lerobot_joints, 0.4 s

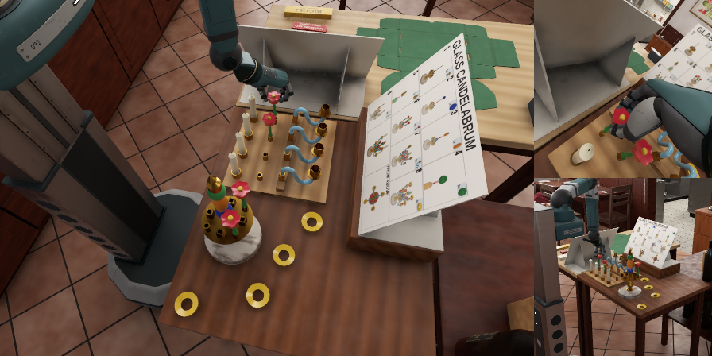R joints -32 76 104 -38 16, 472 285 129, -6 17 -98, 95 32 0, 26, tips 15 24 125, 22 65 126, 4 66 125. Torso joints 936. Base. Camera 626 -380 799, -15 50 -86, 98 21 -5
{"j1.pos": -31.8, "j2.pos": 75.9, "j3.pos": 103.6, "j4.pos": -37.6, "j5.pos": 16.5, "grip.pos": 27, "thumb_x.pos": 15.0, "thumb_y.pos": 24.5, "thumb_z.pos": 124.6, "index_x.pos": 21.8, "index_y.pos": 64.6, "index_z.pos": 125.8, "middle_x.pos": 3.8, "middle_y.pos": 66.3, "middle_z.pos": 125.2, "t1.pos": 936.0, "forward.pos": 0.0, "left.pos": 0.0, "turn_left.pos": 0.0}

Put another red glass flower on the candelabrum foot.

{"j1.pos": -31.8, "j2.pos": 71.1, "j3.pos": 107.6, "j4.pos": -36.7, "j5.pos": 16.4, "grip.pos": 12, "thumb_x.pos": 16.0, "thumb_y.pos": 36.5, "thumb_z.pos": 121.6, "index_x.pos": 20.7, "index_y.pos": 55.8, "index_z.pos": 122.9, "middle_x.pos": 4.0, "middle_y.pos": 62.9, "middle_z.pos": 124.1, "t1.pos": 936.0, "forward.pos": -0.1, "left.pos": 0.0, "turn_left.pos": 0.0}
